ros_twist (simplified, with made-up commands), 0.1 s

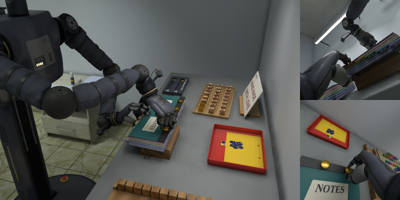R 620 10 890, 0 1 -100, 96 -27 0, 9, tips 15 29 124, 15 63 125, 7 43 64, -9 41 57, -21 41 52. L 501 117 848, 98 3 -19, -19 -1 -98, 35, tips 14 -23 124, 22 -73 125, 5 -72 124, -11 -43 56, -22 -42 51. Base. Camera 854 -806 1433, -30 84 -45, 94 33 -2

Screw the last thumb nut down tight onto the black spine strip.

right_twist: {linear: {x: -0.007, y: 0.001, z: -0.001}, angular: {x: 0.01, y: 0.02, z: -0.34}}
right_gripper: {position: 0.000}
right_thumb: {thumb_x: 0.000, thumb_y: 0.000, thumb_z: 0.000}
right_index: {index_x: 0.000, index_y: 0.000, index_z: 0.000}
right_middle: {middle_x: 0.000, middle_y: 0.010, middle_z: -0.003}
right_ring: {ring_x: -0.009, ring_y: 0.017, ring_z: -0.006}
right_little: {little_x: 0.000, little_y: 0.000, little_z: 0.000}
left_twist: {linear: {x: 0.000, y: 0.000, z: 0.000}, angular: {x: 0.00, y: 0.00, z: 0.00}}
left_gripper: {position: 0.020}
left_thumb: {thumb_x: 0.000, thumb_y: 0.000, thumb_z: 0.000}
left_index: {index_x: 0.000, index_y: 0.000, index_z: 0.000}
left_middle: {middle_x: 0.000, middle_y: 0.000, middle_z: 0.000}
left_ring: {ring_x: 0.000, ring_y: 0.000, ring_z: 0.000}
left_little: {little_x: 0.000, little_y: 0.000, little_z: 0.000}
cmd_vel: {linear: {x: 0.000, y: 0.000}, angular: {z: 0.00}}
